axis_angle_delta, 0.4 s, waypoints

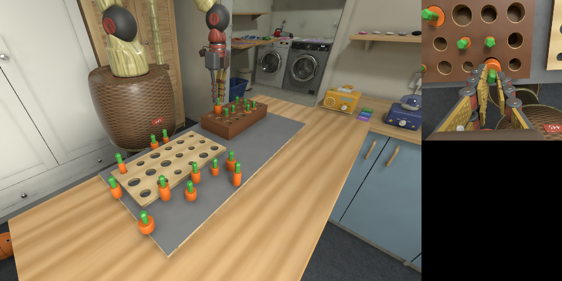R 402 188 134, 0 0 -100, 5 -100 0, 13. Camera 933 -354 419, -61 57 -55, 69 72 -2

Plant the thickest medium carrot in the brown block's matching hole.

position: 0.0 0.0 -2.7; rotation: 0.48 -0.88 -0.06 0.1; gripper: 2.9
